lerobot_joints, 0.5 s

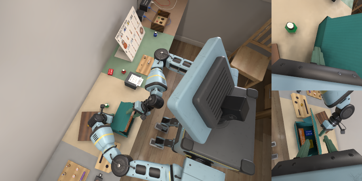R joints 93 18 -89 125 40 -78 11, 393 69 251, 54 43 -72, 80 2 60, 49. L joints 83 21 -88 54 110 -74 -59, 538 98 83, -23 -47 -85, -96 -2 27, 0. Torso joints 499. Base. Camera 324 228 1098, 11 -36 -93, -93 -37 3
{"right_j1.pos": 92.5, "right_j2.pos": 17.5, "right_j3.pos": -89.3, "right_j4.pos": 124.7, "right_j5.pos": 40.4, "right_j6.pos": -77.5, "right_j7.pos": 10.6, "right_grip.pos": 45, "left_j1.pos": 83.2, "left_j2.pos": 20.5, "left_j3.pos": -87.7, "left_j4.pos": 54.3, "left_j5.pos": 110.4, "left_j6.pos": -73.8, "left_j7.pos": -58.7, "left_grip.pos": 0, "t1.pos": 499.5, "forward.pos": 0.0, "left.pos": 0.0, "turn_left.pos": 0.0}

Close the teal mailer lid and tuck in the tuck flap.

{"right_j1.pos": 91.5, "right_j2.pos": 15.9, "right_j3.pos": -91.8, "right_j4.pos": 120.0, "right_j5.pos": 37.5, "right_j6.pos": -73.9, "right_j7.pos": 10.2, "right_grip.pos": 45, "left_j1.pos": 82.7, "left_j2.pos": 20.2, "left_j3.pos": -87.7, "left_j4.pos": 54.3, "left_j5.pos": 110.0, "left_j6.pos": -73.1, "left_j7.pos": -58.6, "left_grip.pos": 0, "t1.pos": 499.0, "forward.pos": 0.1, "left.pos": 0.0, "turn_left.pos": 0.0}
